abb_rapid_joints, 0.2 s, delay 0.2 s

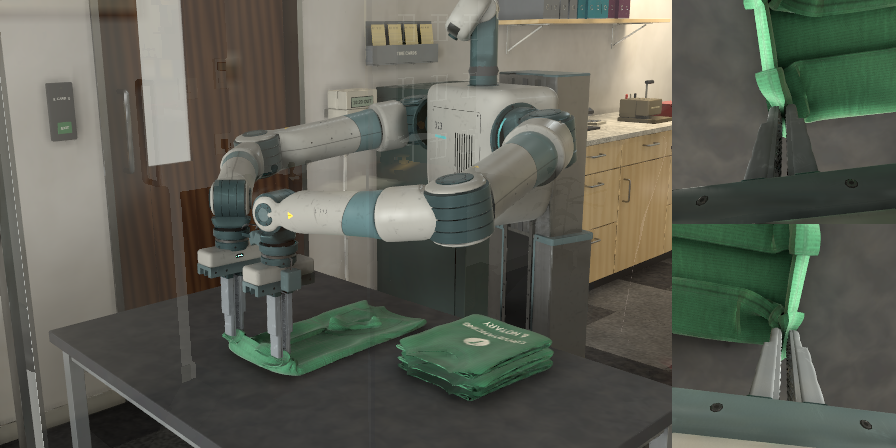R joints 83 5 -92 71 83 -84 -40, 674 51 56, 3 1 -100, 96 27 3, 7. L joints 82 36 -91 97 81 -85 -12, 632 188 54, 2 1 -100, -96 -28 -2, 6. Torso joints 666. Base. Camera 1114 1440 610, -42 -88 -23, -90 44 -2
T_ROB_R: MoveAbsJ [83.4,5.1,-92.4,70.9,83.3,-84.0,-39.6], vmax, fine, tool0;
T_ROB_R: g_MoveTo 7.2;
T_ROB_L: MoveAbsJ [81.9,35.9,-91.1,97.0,81.3,-84.6,-12.3], vmax, fine, tool0;
T_ROB_L: g_MoveTo 6.2;
Set_torso [665.9];
Set_base [0.0,0.0,0.0];

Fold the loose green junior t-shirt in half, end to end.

T_ROB_R: MoveAbsJ [85.9,9.1,-92.4,82.3,84.1,-85.3,-32.4], vmax, fine, tool0;
T_ROB_R: g_MoveTo 4.6;
T_ROB_L: MoveAbsJ [83.8,37.5,-90.2,105.5,81.7,-87.2,-5.7], vmax, fine, tool0;
T_ROB_L: g_MoveTo 7.2;
Set_torso [665.1];
